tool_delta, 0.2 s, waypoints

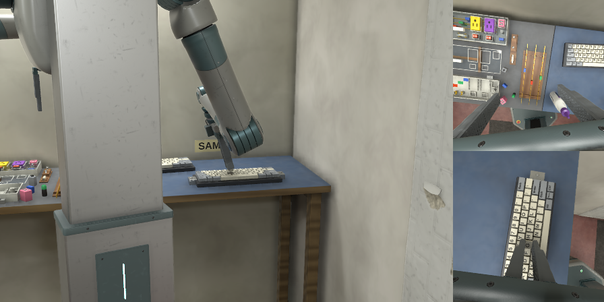R 11 475 1746, 27 96 5, 21 0 -98, 15. L -547 261 1703, 0 100 0, 89 0 45, 128. Base. Camera 1334, 0 24 97, 100 0 0

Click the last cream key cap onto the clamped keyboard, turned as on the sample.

R500500502500500500494 L500500500500500500500 B500500500
